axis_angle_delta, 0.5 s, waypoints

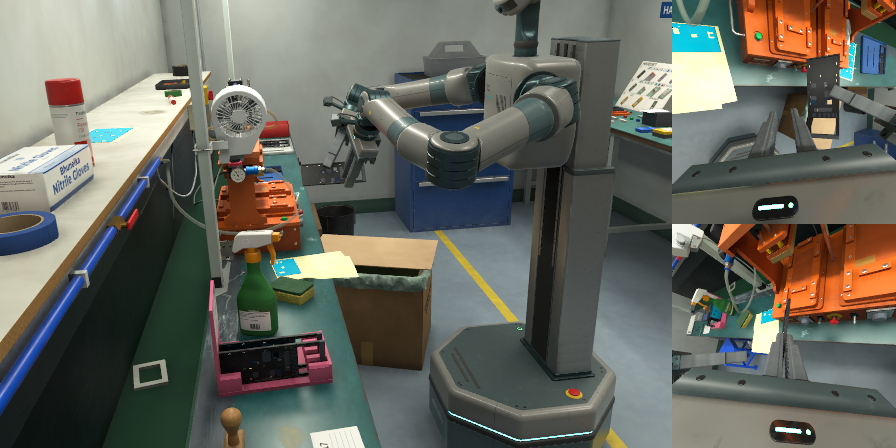R 608 -76 204, 48 57 -67, 1 -76 -65, 5. L 566 54 195, 22 -50 -84, 10 -85 53, 26. Base. Camera 780 1656 632, -10 -94 -33, -99 12 -3

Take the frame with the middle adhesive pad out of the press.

right position: -1.4 5.6 -0.4; rotation: -1.00 -0.04 0.00 14.7; gripper: 0.0
left position: 5.7 9.2 -2.7; rotation: 0.91 0.40 -0.01 24.2; gripper: 2.9
base: 0.0 0.0 0.0
